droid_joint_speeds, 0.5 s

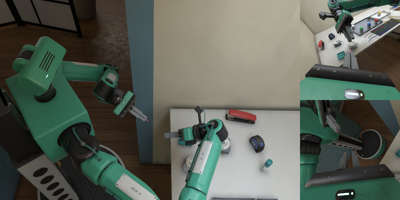R joints 86 75 -84 106 -31 102 -41, 401 -328 194, -59 63 -50, 71 12 -69, 14. L joints 55 -3 -66 132 -156 85 18, 353 -211 222, 41 -81 -41, -89 -27 -36, 1. Torso joints 533. Camera 32 -734 1214, 33 48 -82, 82 -57 -1

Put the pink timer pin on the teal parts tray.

[-0.08, -0.06, 0.06, 0.18, 0.25, -0.16, -0.10, 0.87, 0.00, 0.00, 0.00, 0.00, 0.00, 0.00, 0.00, 1.00, 0.000]
